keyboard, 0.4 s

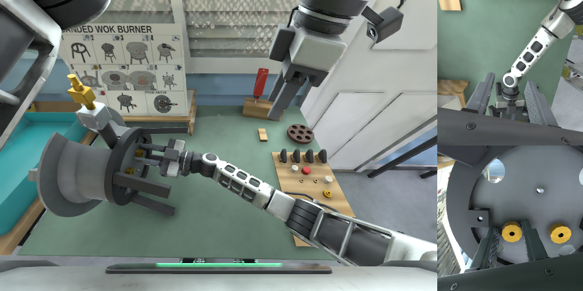R -232 359 252, -98 -19 9, -14 26 -96, 32. L 108 171 235, -13 99 3, -22 0 -98, 44. Base. Head 0 52. Camera 497, 0 79 62, 100 0 0

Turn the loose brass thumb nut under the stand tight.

R> f1 i20 e4 l2
